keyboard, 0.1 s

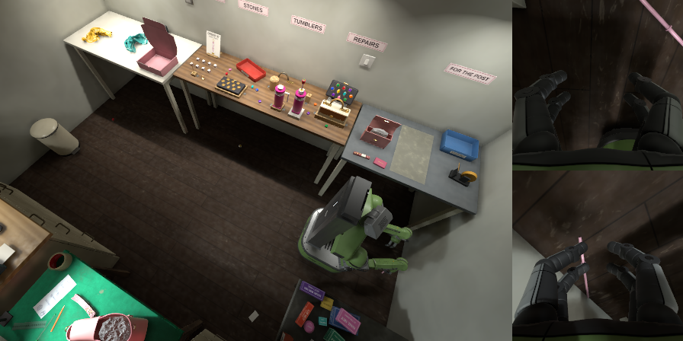R 1130 2088 183, 0 100 0, -51 0 86, 28, tips 19 -22 147, 18 22 147, -18 21 146, -18 -22 147. L 1208 2032 398, 5 100 -2, -44 0 -90, 90, tips 18 53 147, 18 -53 147, -18 -53 147, -18 53 147. Base. Camera 2202, 1 88 47, 100 -1 0

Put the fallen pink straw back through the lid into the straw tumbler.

B 14 0 -0.1
